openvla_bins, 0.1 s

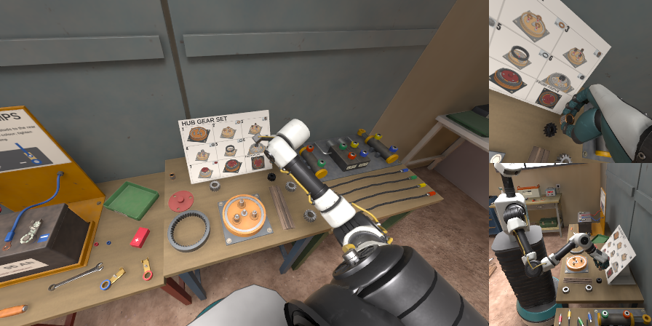R 113 -22 746, -3 69 72, -7 -72 69, 14, tips 15 30 124, 24 57 125, 7 61 125, -10 43 56, -22 42 51. Base. Camera 648, 3 -69 -72

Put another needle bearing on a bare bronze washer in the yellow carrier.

128 128 128 128 128 128 0 128 128 128 128 128 128 128 128 128 128 128 128 128 128 128 129 149 122
